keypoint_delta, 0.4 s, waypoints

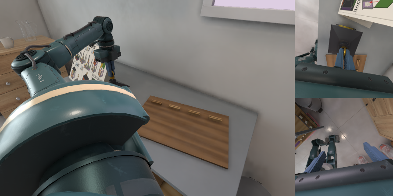R 372 186 -297, 0 100 0, 44 0 -90, 110. L -173 320 625, 1 100 -1, 61 0 79, 5. Base. Head 64 37. Camera 1329, 0 60 80, 100 0 0

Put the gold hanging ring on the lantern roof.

R500500500 L500509500497499496502499504 B500500500 E499500
